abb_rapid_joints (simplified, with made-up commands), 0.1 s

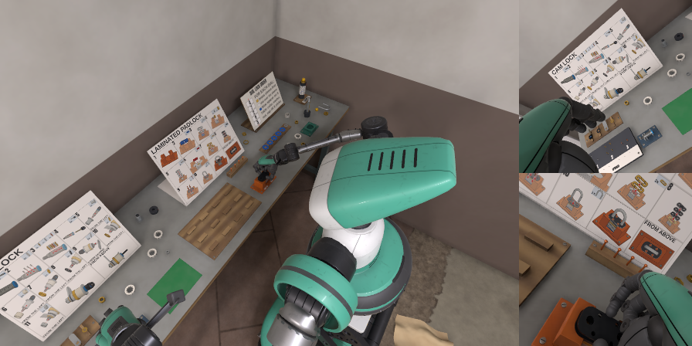R joints 65 73 -82 113 43 -42 62, 501 -257 45, 2 16 -99, 100 0 2, 16, tips 18 25 107, 18 66 108, 7 44 64, -10 42 57, -22 41 52. L joints -1 67 63 114 81 -111 3, 328 498 381, 0 0 -100, -100 0 0, 96, tips 15 12 123, 21 -106 124, 4 -106 125, -13 -107 122, -28 -104 102. Torso joints 254. Base. Camera 12 469 1127, 37 -52 -77, -82 -57 0
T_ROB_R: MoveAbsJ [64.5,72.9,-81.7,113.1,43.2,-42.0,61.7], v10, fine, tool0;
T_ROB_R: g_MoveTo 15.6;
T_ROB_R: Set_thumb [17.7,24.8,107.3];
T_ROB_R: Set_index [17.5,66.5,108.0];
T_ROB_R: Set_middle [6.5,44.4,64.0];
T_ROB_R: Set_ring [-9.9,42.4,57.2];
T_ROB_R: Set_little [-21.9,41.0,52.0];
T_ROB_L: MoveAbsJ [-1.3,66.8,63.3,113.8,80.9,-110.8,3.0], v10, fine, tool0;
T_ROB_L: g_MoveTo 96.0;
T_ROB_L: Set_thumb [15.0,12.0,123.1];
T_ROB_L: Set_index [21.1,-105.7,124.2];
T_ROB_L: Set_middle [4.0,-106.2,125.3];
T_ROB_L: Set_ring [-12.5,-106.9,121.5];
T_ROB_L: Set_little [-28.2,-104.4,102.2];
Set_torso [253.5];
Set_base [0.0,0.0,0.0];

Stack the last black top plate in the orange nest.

T_ROB_R: MoveAbsJ [64.3,72.7,-81.7,113.1,42.8,-42.0,62.0], v10, fine, tool0;
T_ROB_R: g_MoveTo 0.5;
T_ROB_R: Set_thumb [18.0,28.8,105.3];
T_ROB_R: Set_index [18.3,61.3,106.1];
T_ROB_R: Set_middle [6.5,44.5,64.0];
T_ROB_R: Set_ring [-10.0,42.6,57.1];
T_ROB_R: Set_little [-21.2,41.3,52.5];
Set_base [-0.1,0.1,0.0];
